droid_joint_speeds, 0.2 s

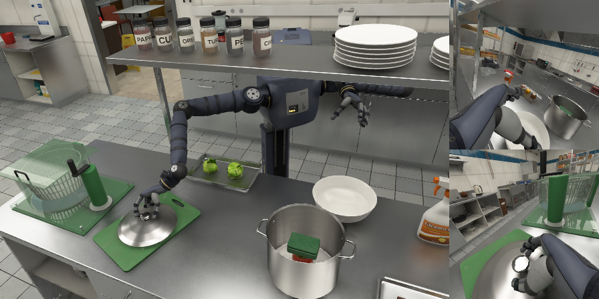R joints 56 99 -85 83 -148 55 -21, 359 -834 64, 55 -42 -72, -57 -82 5, 54, tips 15 11 124, 24 81 126, 7 80 125, -10 42 58, -22 40 53. L joints 91 39 -69 138 -143 84 -46, 474 9 334, 42 -74 -52, -90 -38 -19, 96, tips 15 12 123, 21 -106 124, 4 -106 125, -13 -107 122, -28 -104 102. Torso joints 711. Camera 1393 -781 978, -80 24 -55, 34 94 -9

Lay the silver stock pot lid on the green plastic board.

[0.00, 0.00, 0.00, 0.01, 0.00, 0.01, 0.00, 0.02, 0.000, -0.050, 0.001, -0.005, 0.049, 0.001, -0.005, 0.083, -0.009, 0.001, -0.008, 0.015, 0.000, 0.004, 0.011, 0.00, 0.01, 0.00, 0.00, 0.00, 0.00, 0.00, 0.00, 0.000, 0.000, 0.000, 0.000, 0.000, 0.000, 0.000, 0.000, 0.000, 0.000, 0.000, 0.000, 0.000, 0.000, 0.000, 0.000]
